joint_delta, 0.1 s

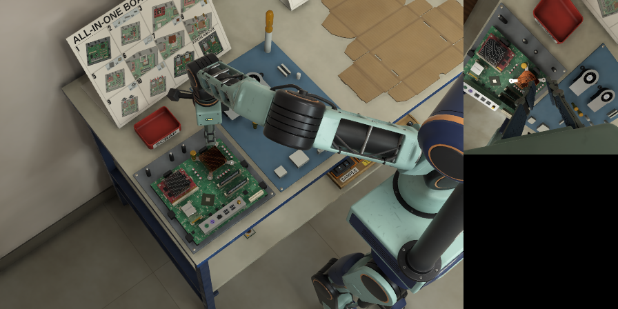R joints -60 57 -48 93 51 52 114, 510 252 104, 2 0 -100, 86 -52 1, 28. Torso joints 430. Base. Camera -184 678 1521, 38 -27 -88, -61 -80 -2

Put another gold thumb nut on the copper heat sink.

R551458545543462457248500 B500500500
